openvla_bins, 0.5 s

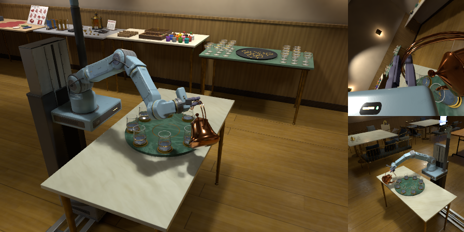R 111 -64 1261, 93 -20 32, 28 93 -24, 11. Base. Camera 827, 0 -88 -47

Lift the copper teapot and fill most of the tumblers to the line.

128 128 128 126 128 128 0 128 128 128
